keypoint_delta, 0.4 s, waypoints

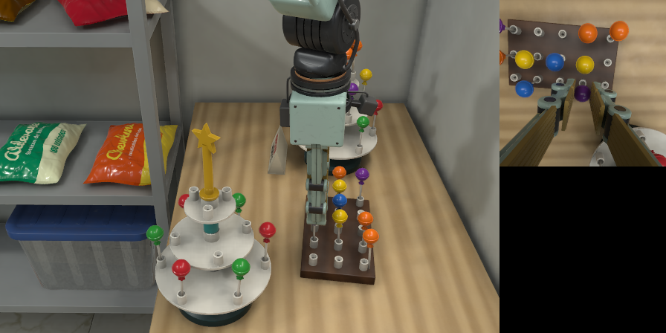R 121 588 706, 6 100 -1, -19 0 -98, 25. Base. Camera 704, 0 58 82, 100 0 0

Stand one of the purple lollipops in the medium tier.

R485439470499500492491499503
